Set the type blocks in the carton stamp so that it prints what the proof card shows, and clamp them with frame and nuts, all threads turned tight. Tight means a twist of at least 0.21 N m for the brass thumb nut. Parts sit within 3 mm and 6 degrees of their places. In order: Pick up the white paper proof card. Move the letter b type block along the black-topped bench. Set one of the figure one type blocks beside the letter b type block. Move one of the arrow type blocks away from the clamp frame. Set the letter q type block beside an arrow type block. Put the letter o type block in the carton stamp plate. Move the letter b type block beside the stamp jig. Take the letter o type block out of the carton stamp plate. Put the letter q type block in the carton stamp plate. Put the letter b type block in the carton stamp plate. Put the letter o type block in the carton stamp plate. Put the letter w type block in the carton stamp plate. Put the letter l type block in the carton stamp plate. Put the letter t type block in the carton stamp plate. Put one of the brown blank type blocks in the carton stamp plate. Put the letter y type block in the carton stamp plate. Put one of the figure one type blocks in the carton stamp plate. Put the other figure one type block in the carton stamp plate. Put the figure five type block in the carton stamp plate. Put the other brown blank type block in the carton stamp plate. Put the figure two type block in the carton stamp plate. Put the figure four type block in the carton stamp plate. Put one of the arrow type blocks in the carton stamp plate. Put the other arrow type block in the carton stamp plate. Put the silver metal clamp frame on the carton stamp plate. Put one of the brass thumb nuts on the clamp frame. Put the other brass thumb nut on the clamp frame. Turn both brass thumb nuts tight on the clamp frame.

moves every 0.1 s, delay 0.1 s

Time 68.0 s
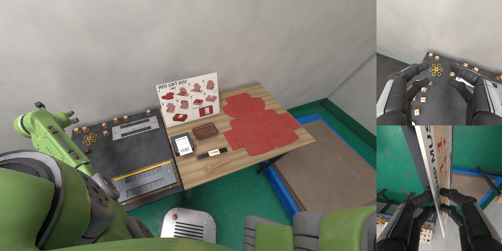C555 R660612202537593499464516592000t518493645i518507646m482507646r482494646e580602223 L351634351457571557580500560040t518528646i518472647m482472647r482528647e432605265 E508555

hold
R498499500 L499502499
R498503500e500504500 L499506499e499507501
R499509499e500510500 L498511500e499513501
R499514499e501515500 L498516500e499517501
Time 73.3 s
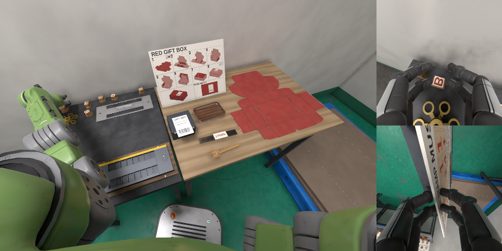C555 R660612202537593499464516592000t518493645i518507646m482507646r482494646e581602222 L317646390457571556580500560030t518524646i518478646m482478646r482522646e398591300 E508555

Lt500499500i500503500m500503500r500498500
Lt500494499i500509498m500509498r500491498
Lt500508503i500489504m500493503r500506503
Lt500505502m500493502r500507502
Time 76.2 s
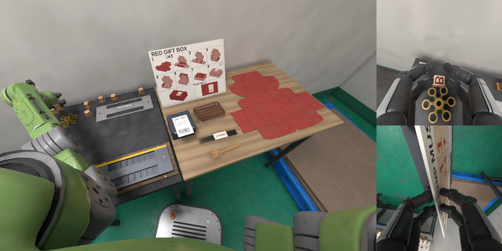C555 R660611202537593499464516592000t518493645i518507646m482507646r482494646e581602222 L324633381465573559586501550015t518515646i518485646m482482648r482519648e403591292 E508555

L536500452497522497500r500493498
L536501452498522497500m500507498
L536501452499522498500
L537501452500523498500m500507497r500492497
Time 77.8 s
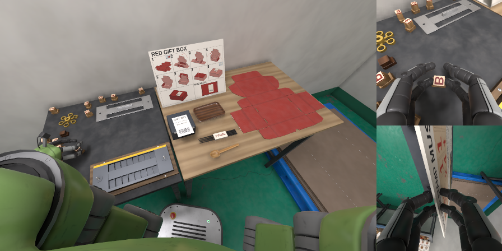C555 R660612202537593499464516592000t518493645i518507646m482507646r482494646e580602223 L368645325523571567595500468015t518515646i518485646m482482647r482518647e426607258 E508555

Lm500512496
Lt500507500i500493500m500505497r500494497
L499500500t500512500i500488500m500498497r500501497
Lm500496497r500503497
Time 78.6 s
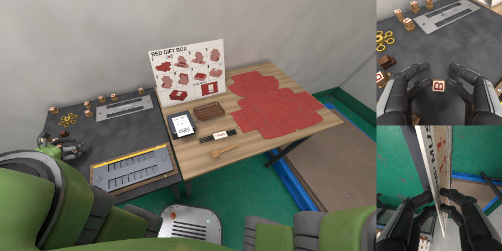C555 R660612202537593499464516592000t518493645i518507646m482507646r482494646e580602223 L368646325523571567595500468038t518527646i518473647m482477644r482523644e426607258 E508555

Lm500497502r500504502
L499494500m500498501
L499483500e499498500
L494477505500497500500
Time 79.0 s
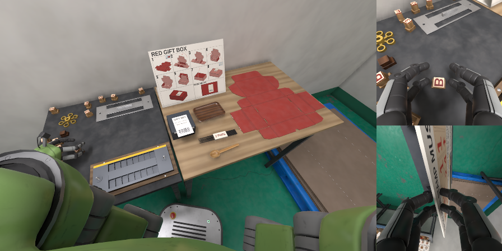C555 R660612202537593499464516592000t518493645i518507646m482507646r482494646e580602223 L368643325523571567595500468039t518527646i518473647m482473646r482527646e426606258 E508555

L485477514499493501500
L474483524498489501500
L464492533498485501500
L460499539499482502500
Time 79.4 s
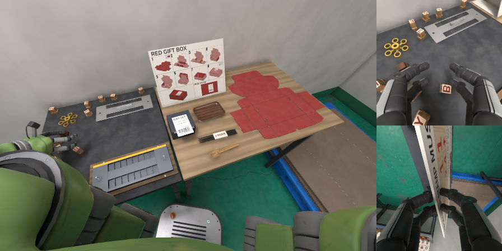C555 R660611203537593499464515592000t518493645i518507646m482507646r482494646e580601223 L360634333514572568598500480039t518527646i518473646m482472646r482528646e419604263 E508555

L458501540501481503500
L458501539502481503500
L459501539502481503500
L459501539503480503500
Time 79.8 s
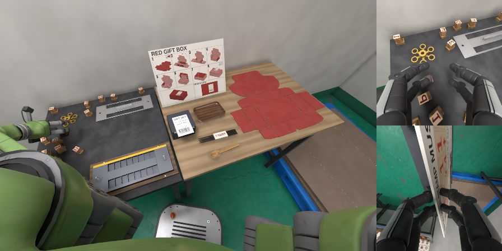C555 R660611202537593499464516592000t518493645i518507646m482507646r482494646e581601223 L344634348497572569600502503039t518527646i518473646m482472646r482528646e413603269 E508555

L459501539505480503500
L459501538506481503500
L458501538507481503500
L459502538508482503500
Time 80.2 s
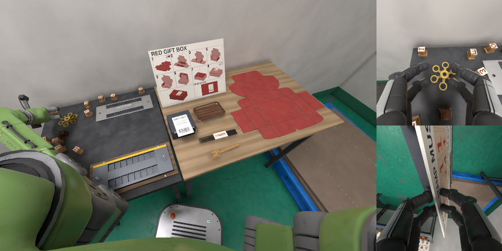C555 R660611202537593499463516592000t518493645i518507646m482507646r482494646e581601223 L326635366476568569595503530039t518527646i518473646m482472646r482528646e405601279 E508555

L460504538508483503500
L465506532508485503500
L474508523507489503500
L485508513504493502500
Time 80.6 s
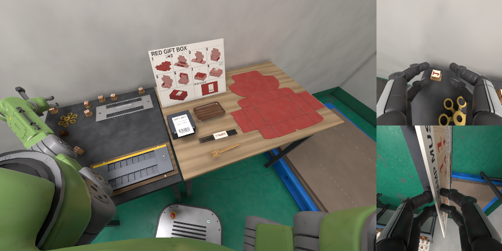C555 R660611202537593499464516592000t518493645i518507646m482507646r482494646e581601222 L308636384457558569584500554039t518527646i518473646m482472646r482528646e394594293 E508555

L494504505
L499500500501498501500
L500500498
hold
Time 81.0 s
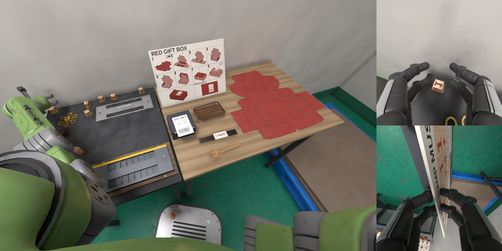C555 R660611202537593499464516592000t518493645i518507646m482507646r482494646e581601222 L305638386453556568582500557039t518527646i518473646m482472646r482528646e394593295 E508555

hold
L499509499500501500500t500498500i500503500m500502500r500498500
L499517499i500504500m500504500r500497500
L499517499500501500500t500489497i500517495m500517495r500484496
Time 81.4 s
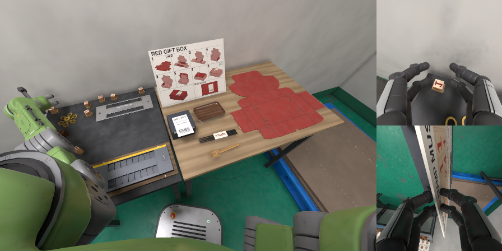C555 R660611202537593499464516592000t518493645i518507646m482507646r482494646e581601222 L305639386453556568582500557038t518527646i518473646m482473646r482528646e393594295 E508555

L499511500t500498500i500502500m500503500r500497500
L500505499t500491498i500512497m500512497r500488497
Lt500503502i500493502m500494502r500504502
L500500499r500504502
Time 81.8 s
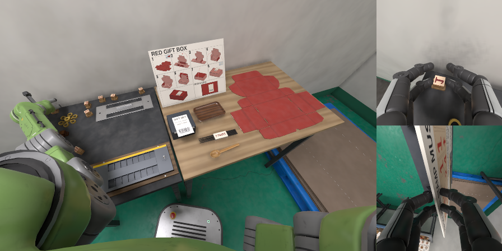C555 R660611202537593499464516592000t518493645i518507646m482507646r482494646e581601222 L305645386453556568582500557020t518519645i518483645m482481645r482519645e393595295 E508555

Lm500493502r500506502
Lt500499501i500500501m500500501r500500501
Lt500495500i500503501m500504500r500495500
Lm500505500
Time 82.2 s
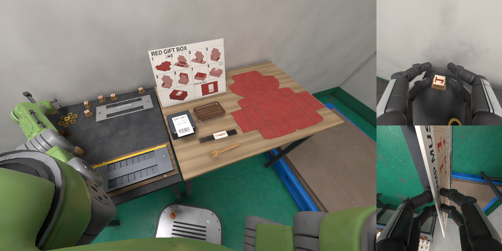C555 R660611202537593499464516592000t518493645i518507646m482507646r482494646e581601222 L305645386453556568582500557028t518522647i518478646m482476647r482523647e393595295 E508555

Lt500495500i500505500m500505500r500494500
Lt500499500i500502500m500502500r500499500
Lt500495498i500508497m500507497r500492497
L500499499t500491496i500514494m500515494r500484493
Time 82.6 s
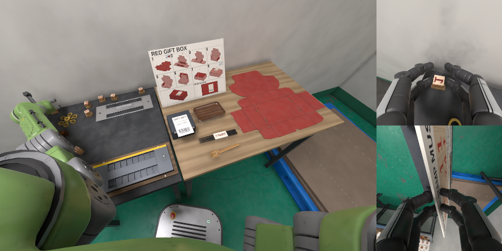C555 R660611202537593499464516592000t518493645i518507646m482507646r482494646e581601222 L305645386453556568582500557019t518517647i518482647m482480647r482519647e393595295 E508555

L500494499t500488495i500518493m500519493r500480492
L500487499i500513495m500518493
Re500498500 L504475497499501500500t500497499i500505498m500516494r500483493e505505496
L510466494498504500500t500508504i500489505m500502501r500499501
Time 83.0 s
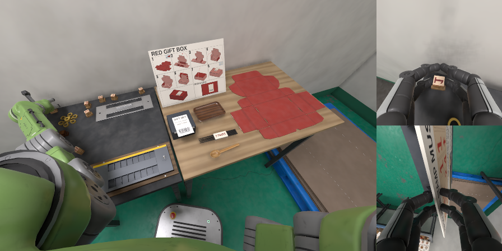C555 R660611202537593499464516592000t518493645i518507646m482507646r482494646e581601222 L305642386453556568582500557000t518508643i518495641m482482646r482517646e393595295 E508555

L522473487497509499500m500503501
L534487480495514498500r500498501
L541497476494516497500m500505500
L541499476495517497500r500495499
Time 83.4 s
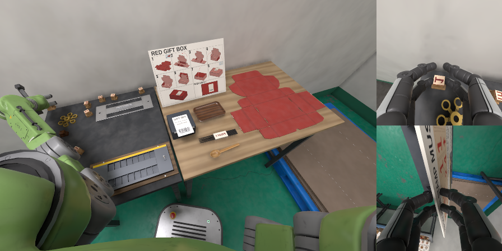C555 R660611202537593499464516592000t518493645i518507646m482507646r482494646e581601223 L315632381462560570589502546013t518515647i518486646m482481647r482519648e399599289 E508555

L541500477496518497500m500505499
L541500477497518498500m500505498r500494498
L541500477498518498500m500506498
L541501477499519497500r500493497
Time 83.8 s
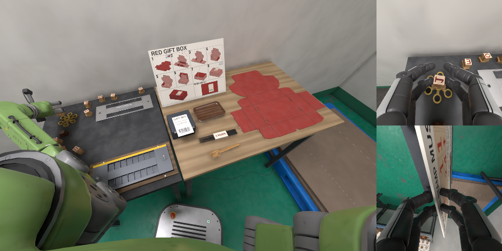C555 R660611202537593499464516592000t518493645i518507646m482507646r482494646e580601223 L335632369484566574598502520015t518516647i518485646m482482648r482519648e408605278 E508555

L541501476500519497500m500506498r500493497
L541500476501518498500m500507497r500492497
L541500477502518498500
L541501477503519498500r500492497
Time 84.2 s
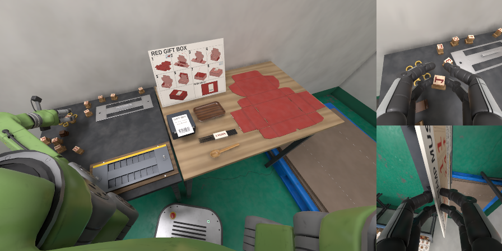C555 R660611202537593499464516592000t518493645i518507646m482507646r482494646e580601223 L354632359505565576600500494015t518516647i518485646m482482647r482518647e415607270 E508555

L542501477504519498500m500508497r500491497
L541502477505518497500
L540507478506517497500m500509497r500491497
L537513480506516498500r500490497
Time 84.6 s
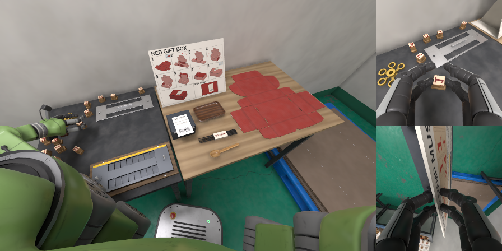C555 R660611202537593499464516592000t518493645i518507646m482507646r482494646e580601223 L373632349525560576595500469015t518516647i518485646m482482647r482518647e423610264 E508555

L524521487504511498500
L509527494m500510497r500489496
L501525499
L499516500
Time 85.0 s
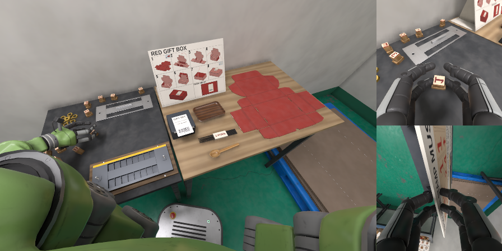C555 R660611202537593499464516592000t518493645i518507646m482507646r482494646e580601223 L381642344535556575590500457015t518516647i518485646m482482647r482518647e426614262 E508555

L499508500m500511497r500489496
Lr500488496
Lm500512496
hold
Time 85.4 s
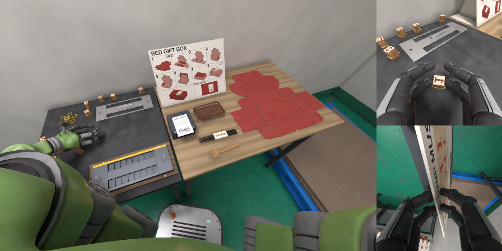C555 R660611202537593499464516592000t518493645i518507646m482507646r482494646e580601223 L381645344536556575590500457015t518516647i518485646m482482647r482518647e427614261 E508555

Lr500487496
Lm500513496
hold
L499501500m500513495r500486495
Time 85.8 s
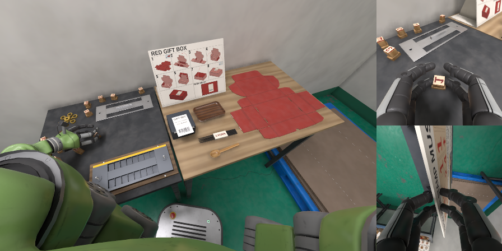C555 R660611202537593499464516592000t518493645i518507646m482507646r482494646e580601223 L381644344536556575590500457015t518516647i518485646m482482647r482518647e427614261 E508555

hold
L499500500m500514495
hold
Lr500485494
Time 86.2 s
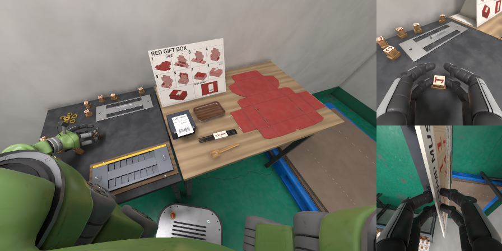C555 R660611202537593499464516592000t518493645i518507646m482507646r482494646e580601223 L381645344536556575590500457015t518516647i518485646m482483647r482518647e426614262 E508555

Rt500523486m501465478 Lt500503500i500496500m500511495r500488495
Lt500509500i500491500m500505496r500494495
Lt500512500i500488500m500500496r500499496
Lt500509500m500498497r500501497
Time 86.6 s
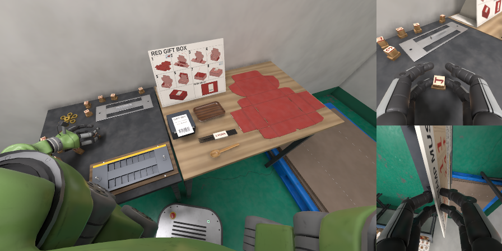C555 R660611202537593499464516592000t518493645i518507646m482507646r482494646e580601223 L381645344536556575590500457029t518523647i518478646m482481645r482518645e426614262 E508555

Lm500497498r500503498
Li500498500m500496500r500504500
Lm500495501r500505501
Lm500494503r500506503
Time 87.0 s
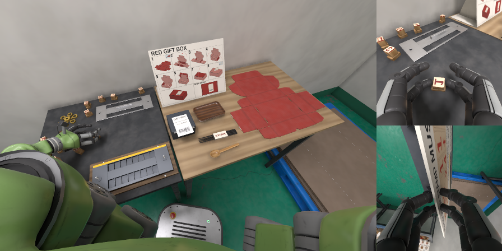C555 R660611202537593499464516592000t518493645i518507646m482507646r482494646e580601223 L381645344536556575590500457039t518528647i518472646m482478644r482521644e426614262 E508555

L499498500r500506503
L499487500m500497502r500504502
L499478503
L500477514497497500500
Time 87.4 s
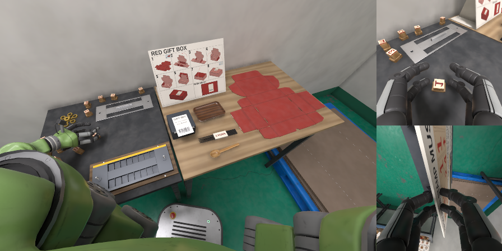C555 R660611202537593499464516592000t518493645i518507646m482507646r482494646e580601223 L381641344536556575590500457039t518528647i518472646m482473647r482527647e426613262 E508555

L500480528494494500500
L501489541491491500500
L501497550489488501500
L501500554489486501500
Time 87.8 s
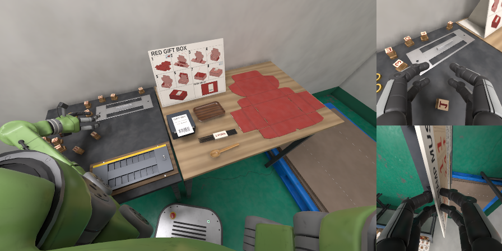C555 R660611202537593499464516592000t518493645i518507646m482507646r482494646e580601223 L382634361526566571595495469039t518528647i518472646m482473647r482527647e424609270 E508555

L501499555490486501500
L501499554490485502500
L501500554491485503500
L501500554492484503500
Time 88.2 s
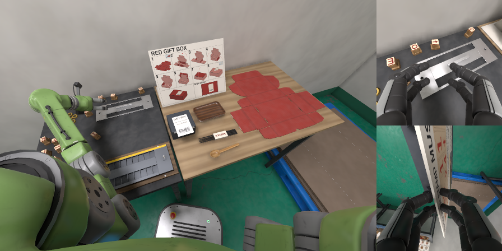C555 R660611202537593499464516592000t518493645i518507646m482507646r482494646e580601223 L383635385511577563599494491039t518528647i518472646m482473647r482527647e421602286 E508555

L501501554493484503500
L501503552494484503500
L501505547495485503500
L501507536496489503500
